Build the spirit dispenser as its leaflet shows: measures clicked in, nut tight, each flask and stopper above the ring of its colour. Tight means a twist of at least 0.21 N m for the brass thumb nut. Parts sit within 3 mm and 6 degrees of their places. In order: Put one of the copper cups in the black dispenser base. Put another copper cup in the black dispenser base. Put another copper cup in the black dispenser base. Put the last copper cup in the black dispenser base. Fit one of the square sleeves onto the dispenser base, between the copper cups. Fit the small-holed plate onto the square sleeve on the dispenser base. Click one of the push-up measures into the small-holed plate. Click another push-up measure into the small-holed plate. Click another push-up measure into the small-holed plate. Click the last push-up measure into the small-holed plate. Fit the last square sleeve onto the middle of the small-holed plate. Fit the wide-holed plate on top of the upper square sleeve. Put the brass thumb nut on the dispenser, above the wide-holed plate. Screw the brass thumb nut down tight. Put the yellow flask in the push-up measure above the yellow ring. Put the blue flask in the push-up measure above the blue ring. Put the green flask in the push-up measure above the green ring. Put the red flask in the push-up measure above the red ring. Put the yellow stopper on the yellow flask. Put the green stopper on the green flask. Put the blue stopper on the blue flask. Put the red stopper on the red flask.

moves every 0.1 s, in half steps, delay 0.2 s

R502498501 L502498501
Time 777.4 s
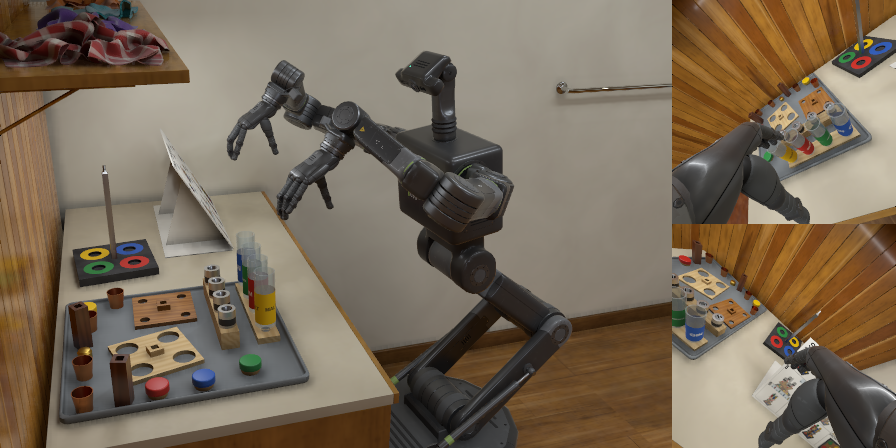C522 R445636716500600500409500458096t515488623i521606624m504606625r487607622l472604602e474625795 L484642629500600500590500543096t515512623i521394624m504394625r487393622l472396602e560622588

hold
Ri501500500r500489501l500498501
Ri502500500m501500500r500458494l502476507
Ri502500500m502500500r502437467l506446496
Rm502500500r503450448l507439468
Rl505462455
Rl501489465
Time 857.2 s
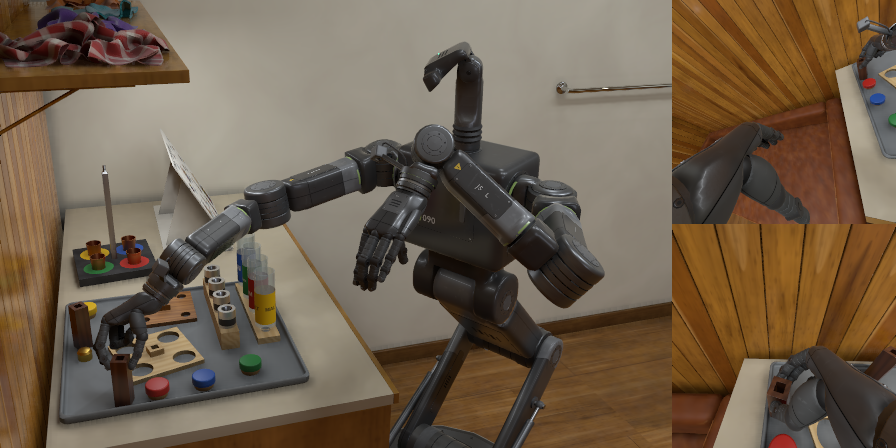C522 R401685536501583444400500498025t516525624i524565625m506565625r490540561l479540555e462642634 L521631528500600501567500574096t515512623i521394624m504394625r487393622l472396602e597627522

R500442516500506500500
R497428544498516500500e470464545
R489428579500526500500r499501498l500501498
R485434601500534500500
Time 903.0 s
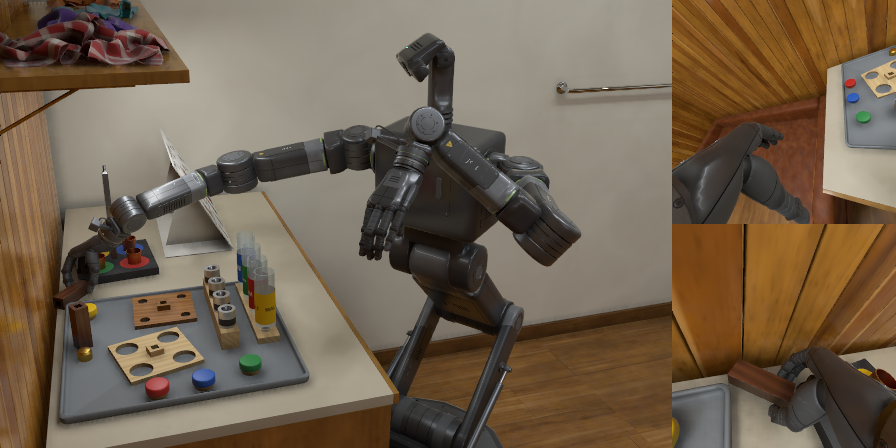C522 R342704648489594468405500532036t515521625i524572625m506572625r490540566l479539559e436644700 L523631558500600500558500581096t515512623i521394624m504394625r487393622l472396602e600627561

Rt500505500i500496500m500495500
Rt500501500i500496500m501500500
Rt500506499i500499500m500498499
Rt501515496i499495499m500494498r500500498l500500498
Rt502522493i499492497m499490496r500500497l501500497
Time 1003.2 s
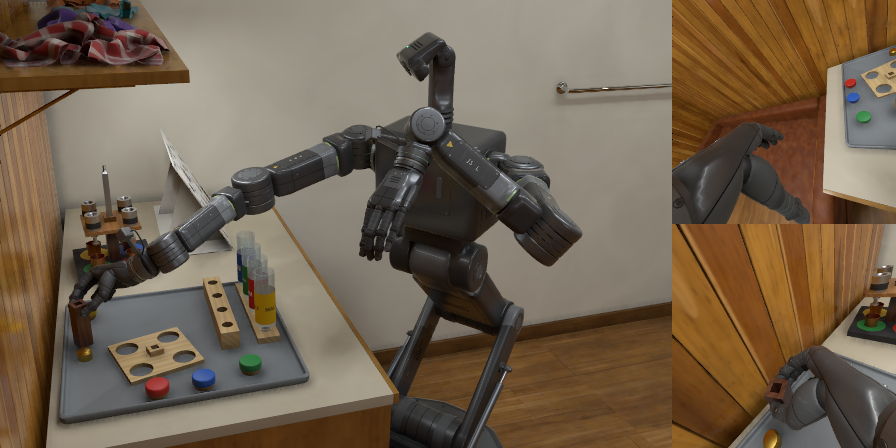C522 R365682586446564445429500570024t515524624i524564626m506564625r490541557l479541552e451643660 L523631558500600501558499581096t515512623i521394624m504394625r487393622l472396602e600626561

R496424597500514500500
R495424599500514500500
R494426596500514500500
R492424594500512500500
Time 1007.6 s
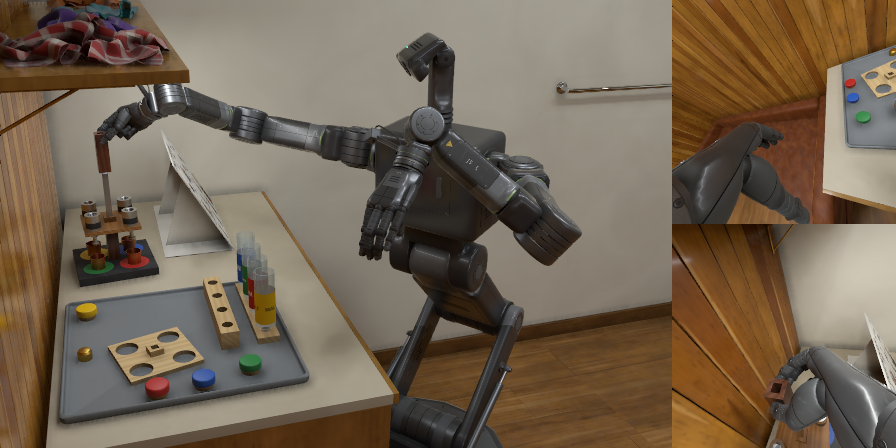C522 R352620690429564470463501593024t514524624i523563626m506564625r490543556l478542551e440623737 L523631558500600500558500581096t515512623i521394624m504394625r487393622l472396602e600627561

R502544500
R502554500498500500500
R504566501
R504570501
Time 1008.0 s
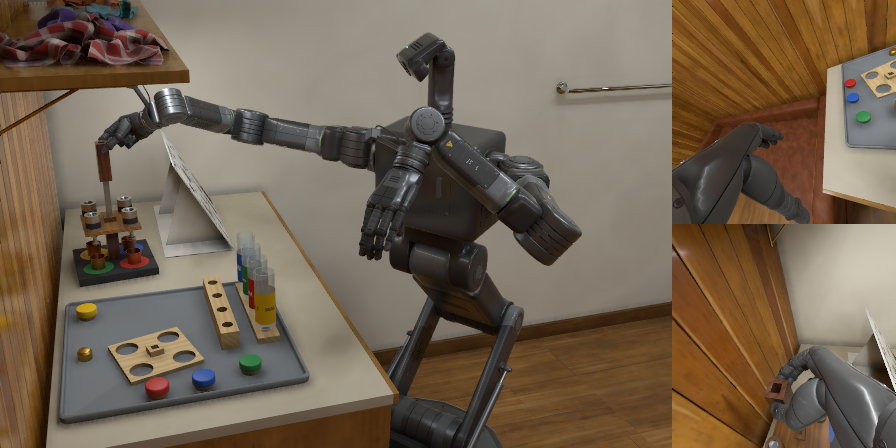C522 R352627690429564470463501593024t514524624i524563626m506564625r490543556l478542551e440624739 L523631558500600500558499581096t515512623i521394624m504394625r487393622l472396602e600627561

R504566501
R504558501
R504546501
R504536501
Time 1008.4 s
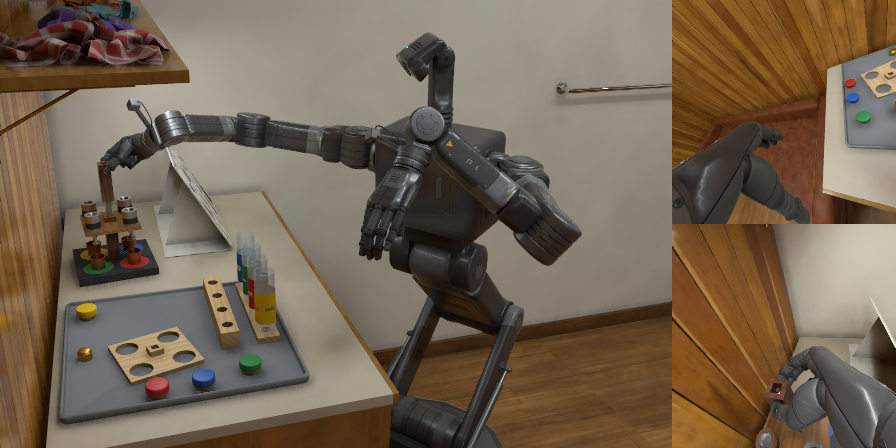C522 R352641690429564470463502593024t514524624i524563626m506564625r490543556l478542551e442627742 L523631558500600500558499581096t515512623i521394624m504394625r487393622l472396602e600627561

R504522501
R504514501
R502504500
hold
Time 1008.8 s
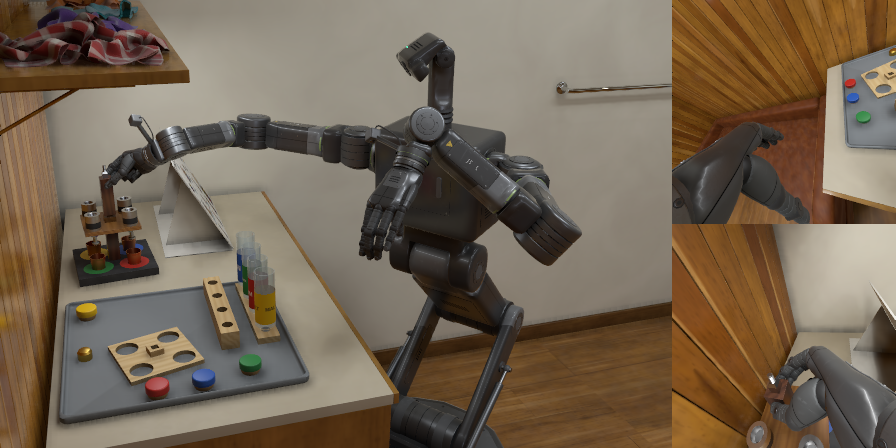C522 R352649690429564470463502593024t514524624i524563626m506564625r490543556l478542551e442628743 L523631558500600500558499581096t515512623i521394624m504394625r487393622l472396602e600627561

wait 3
R502498500
hold
Rt504522494
hold
hold
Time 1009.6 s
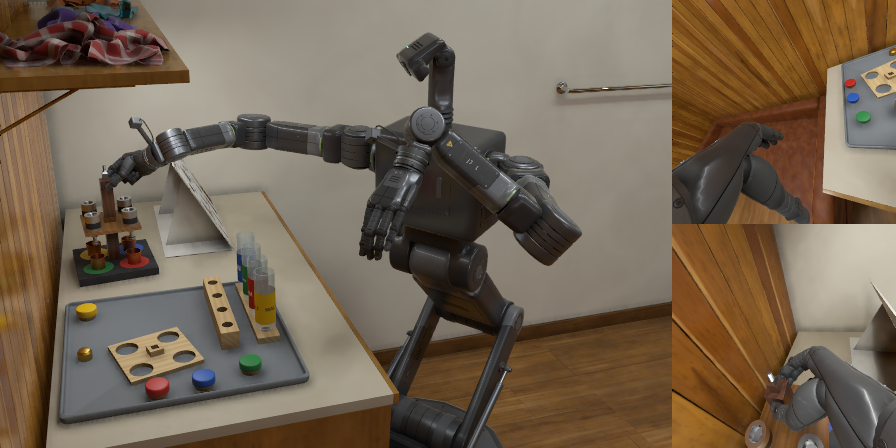C522 R352650690429564470463502593024t514524624i524563626m506564625r490543556l478542551e442628743 L523631558500600500558500581096t515512623i521394624m504394625r487393622l472396602e600627561

Rt501512497i499494498m500495498
Rt499500500i500499500m500499500
Rt500499500i500501500m500501500
Rt500499500i500502500m500502500
R502496498t500499500i500502500m500502500
R502494500t500498500i500503500m500503500
Rt500493500i500510500m500509500r500499504l501498502
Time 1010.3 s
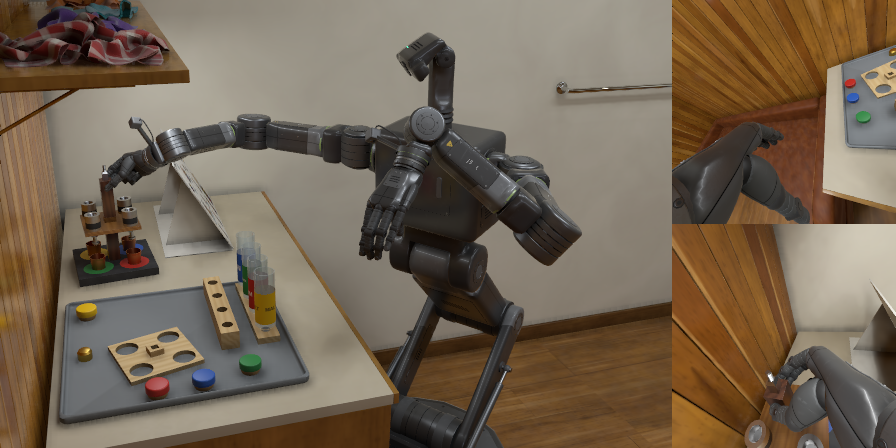C522 R352650690429564470463502593029t514522624i524565626m507566625r490543556l478542551e442628743 L523631558500600500558500581096t515512623i521394624m504394625r487393622l472396602e600627561

R502494500i500511500m500510500l501498503
Rt501497500r500498507l501498506
hold
Rr500500503l500499503
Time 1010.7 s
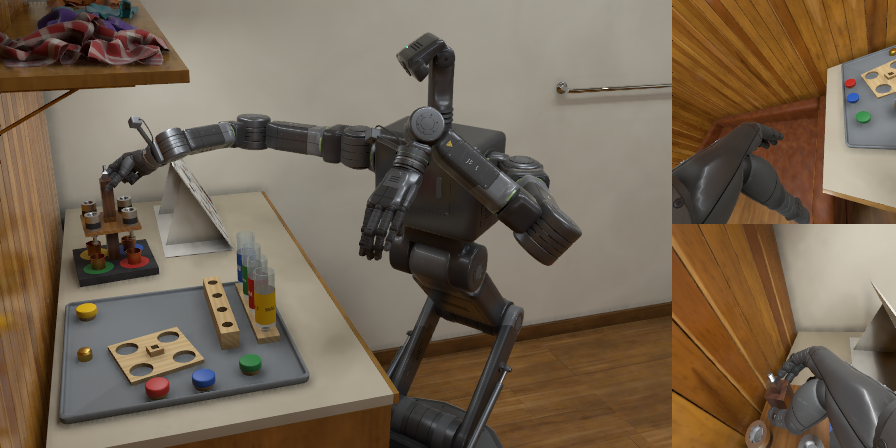C522 R352650690429564470463502593046t514516624i524577626m507576625r490541560l479540554e442628743 L523631558500600500558500581096t515512623i521394624m504394625r487393622l472396602e600627561

R504482501r500500502l500500502
R504456501500498500500r500500502l500500502e498490500
R503426496502490498500r500500502e496484497
R500402490505480493500e495482493
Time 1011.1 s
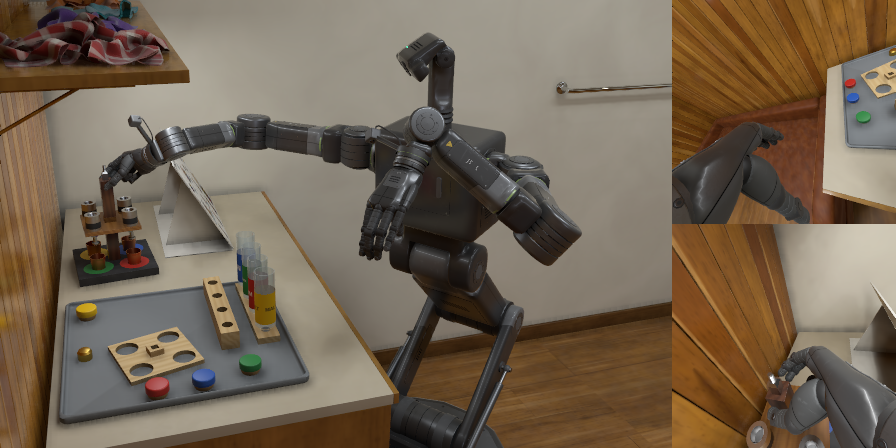C522 R352648690429564470463502593046t515516624i524577626m507577625r490541564l479539558e442628743 L523631558500600500558499581096t515512623i521394624m504394625r487393622l472396602e600627561

R497396471508470487500r500500501e488480476
R495404444509466485500e484474453
R498436418509464485500e482470440
R503468399510464488500
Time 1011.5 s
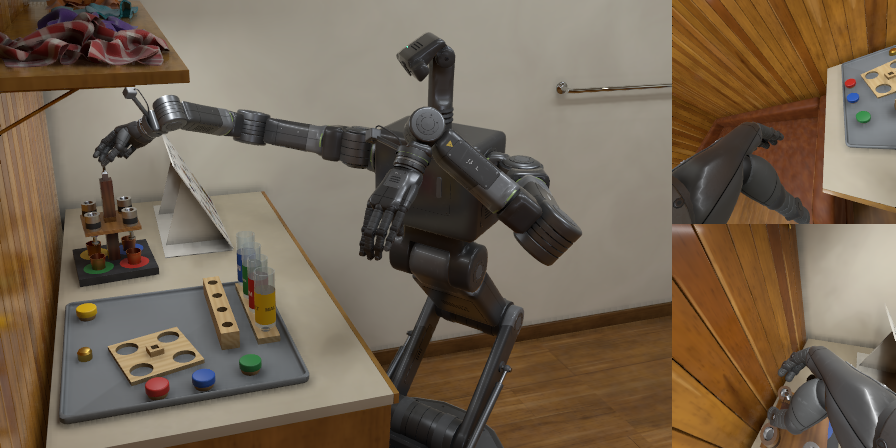C522 R352630686438569462449502586046t515516624i524577626m507577625r490541566l478539559e441625740 L523631558500600500558500581096t515512623i521394624m504394625r487393622l472396602e600627561

R510500392512464488500
R518522394512466490500
R525536401512466490500
R530542406514464490500
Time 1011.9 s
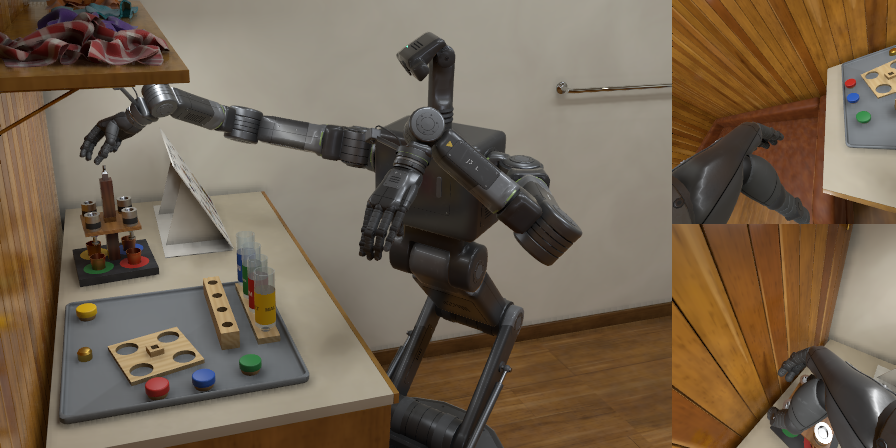C522 R353626665456578455429502571046t515516624i524577626m507577625r490541566l478539559e437620728 L523631558500600500558499581096t515512623i521394624m504394625r487393622l472396602e600627561

R534546408514464490500
R538550407516464491500e493500456
R543552412515464492500e495500461
R547552417515464494500
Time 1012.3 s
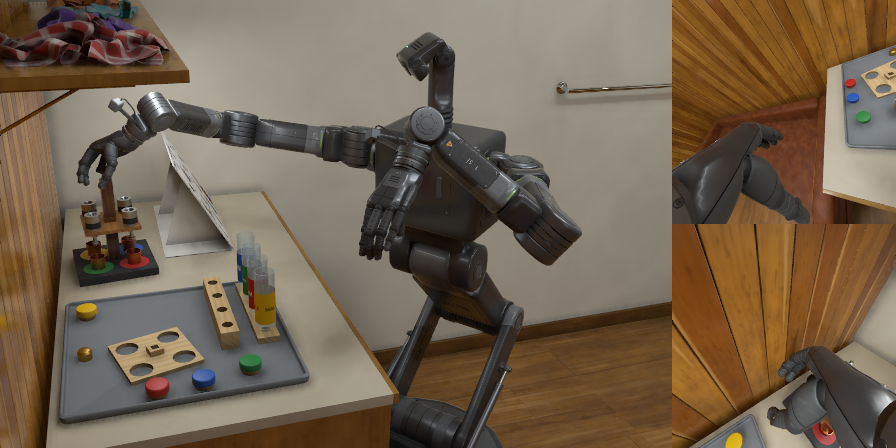C522 R359636646473585454414501552046t515516624i524577626m507577625r490541566l478539559e435621719 L523631558500600500558500581096t515512623i521394624m504394625r487393622l472396602e600627561

R550556419515464494500
R552556422517464495500
R556554422517464495500
R558554423517464497500
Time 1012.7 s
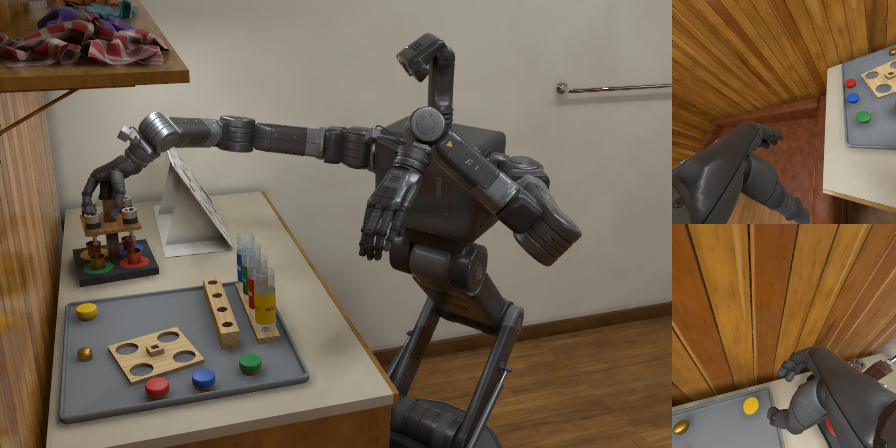C522 R368648629488590459404501529046t515516624i524577626m507577625r490541566l478539559e435622711 L523631558500600500558500581096t515512623i521394624m504394625r487393622l472396602e600627561

R560554423516464499500e501508449
R559554425518466501500e504506452
R562552423518464501500
R564554424518464501500
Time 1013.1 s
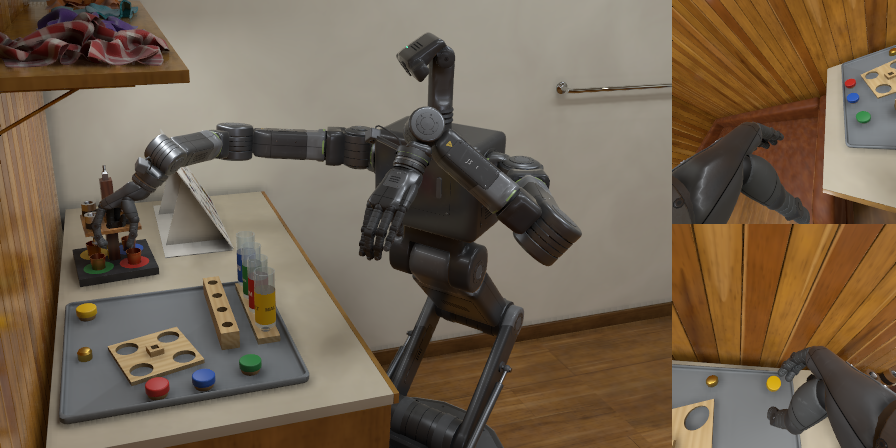C522 R380660613499595469400500504046t515516624i524577626m507577625r490541566l478539559e435624702 L523631558500600500558499581096t515512623i521394624m504394625r487393622l472396602e600627561

R562550421516464503500
R562554421516466503500
R558554421515466505500
R557556418517464507500e526516421
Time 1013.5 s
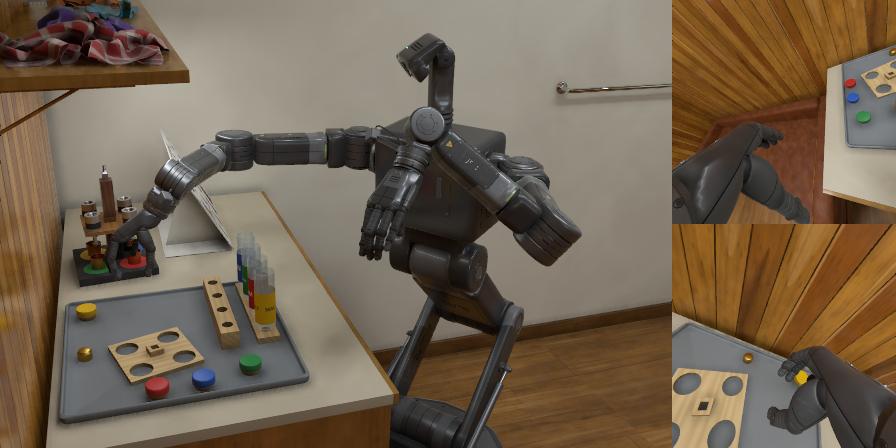C522 R392671598504598481402500480046t515516624i524577626m507577625r490541566l478539559e436627691 L523631558500600500558499581096t515512623i521394624m504394625r487393622l472396602e600627561

R550558419515464507500e531518416
R542560422515466509500e538522421
R531558438511472508500
R519546461509480506500
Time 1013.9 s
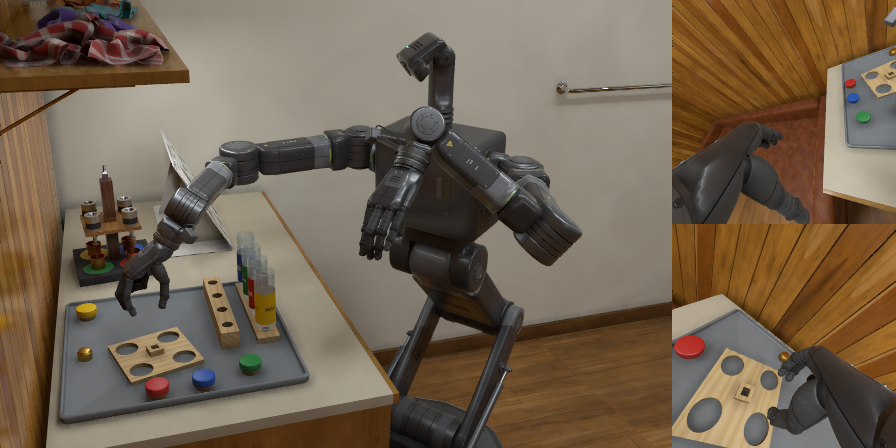C522 R402683582503600494410501456046t515516624i524577626m507577625r490541566l478539559e441630675 L523631558500600500558500581096t515512623i521394624m504394625r487393622l472396602e600626561

R507528485504488503500
R503514496502494502500
R500504502
hold
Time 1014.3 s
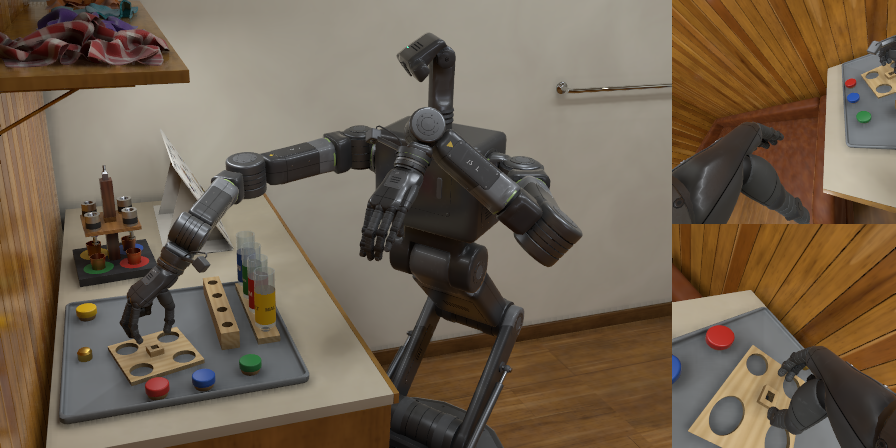C522 R406692575501600500417501445046t515516624i524577626m507577625r490541566l478539559e446635665 L523631558500600501558499581096t515512623i521394624m504394625r487393622l472396602e600627561

hold
hold
hold
hold
R501496504
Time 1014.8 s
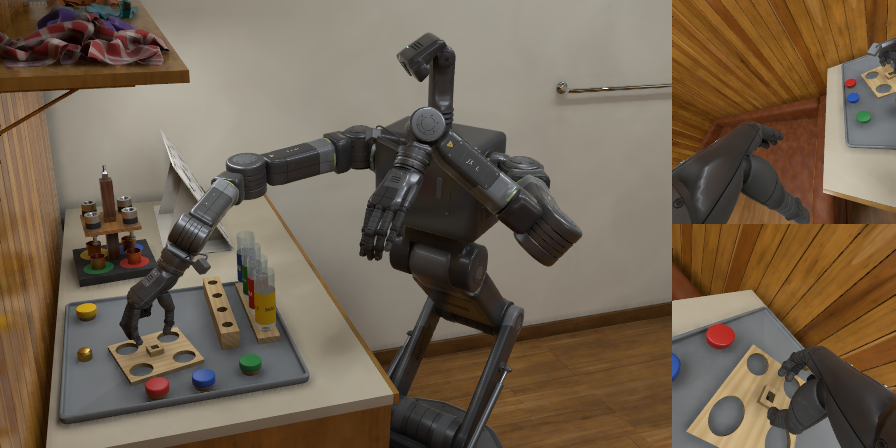C522 R405693575500600500417500445046t515516624i524577626m507577625r490541566l478539559e446635665 L523631558500600501558499581096t515512623i521394624m504394625r487393622l472396602e600627561

hold
hold
hold
R504510501i500498500m500499500
R506524501t500506499i500496499m500497499r500500499
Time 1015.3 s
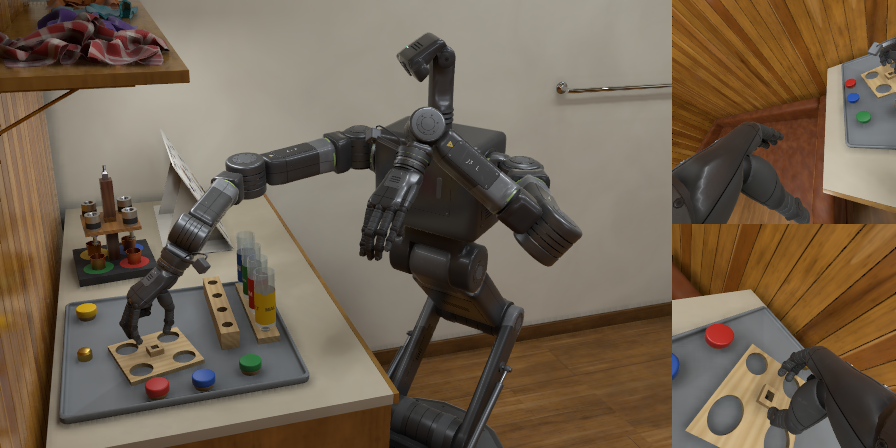C522 R405692575500600500417500445046t515516624i524577626m507577625r490541566l478539559e446635666 L523631558500600501558499581096t515512623i521394624m504394625r487393622l472396602e600627561

R506532503t500502500i500498500m500498500r500499500
R504530503
R502522502i500501500r500500501
R502518502
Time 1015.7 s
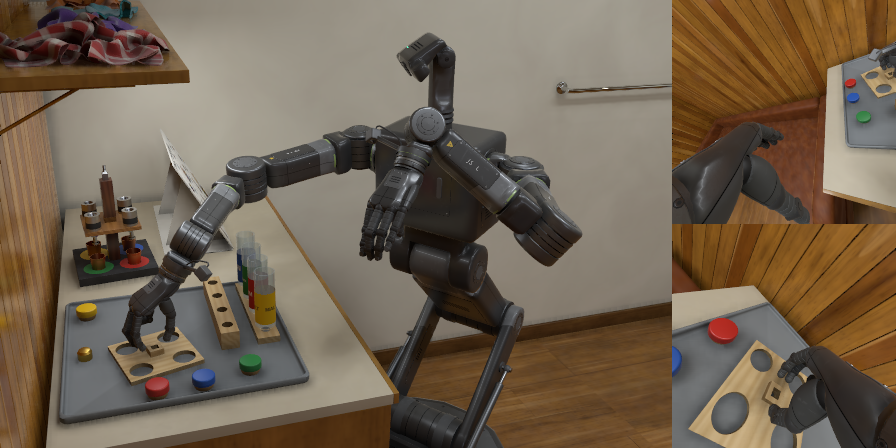C522 R406697575500600500417500445040t515519624i524575626m507575625r490540566l478539559e447638665 L523631558500600501558499581096t515512623i521394624m504394625r487393622l472396602e600627561

hold
hold
hold
Rt500503500i500497500m500497500
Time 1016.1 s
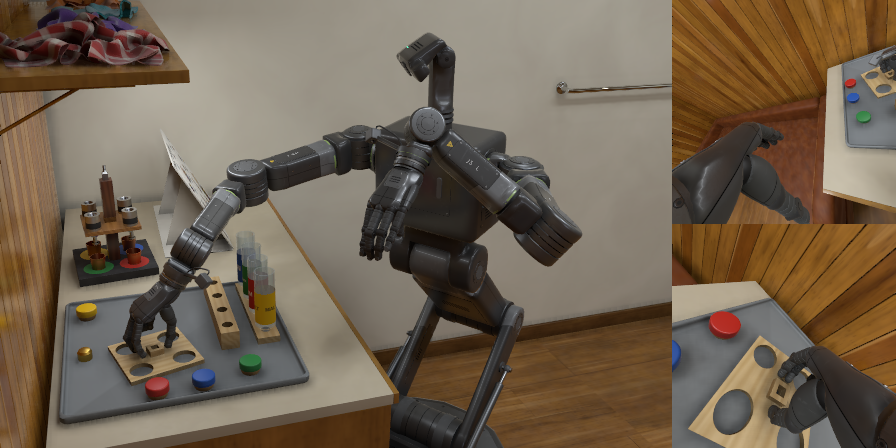C522 R406701575500600500417500445042t515518624i524575625m507575625r490540566l479539559e447640665 L523631558500600501558500581096t515512623i521394624m504394625r487393622l472396602e600627561

Rt500505500i500495500m500495500
Rt500505500i500495500m500495500
Rt500505500i500495500m500495500
Rt500504500i500495500m500495500
Rt500504500i500495500m500495500
